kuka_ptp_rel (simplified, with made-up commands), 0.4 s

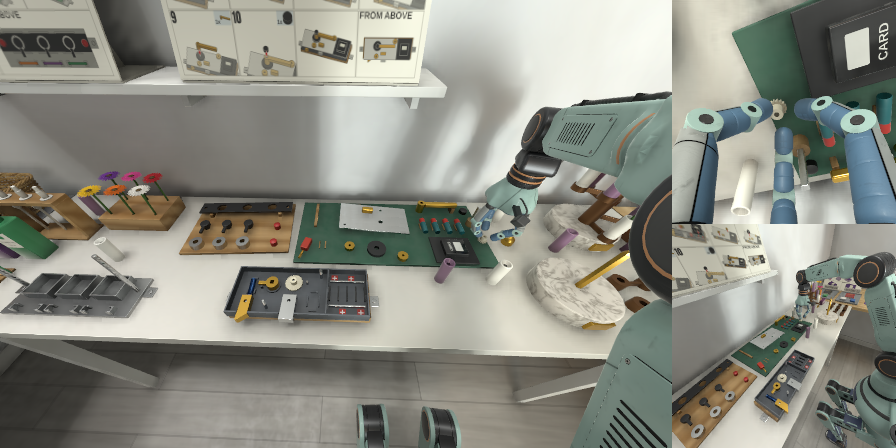R joints 19 14 82 5 72 -62, 506 -150 52, -1 1 -100, 74 67 0, 23, tips 0 -20 146, 17 10 146, -17 9 146. Torso joints 22. Base. Head 3 45. Camera 104 214 468, 70 3 -71, 5 -100 0

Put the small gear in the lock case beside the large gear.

PTP_REL {A1 0.91, A2 1.16, A3 -1.38, A4 0.24, A5 -0.12, A6 0.21}
GRIP(23.1)
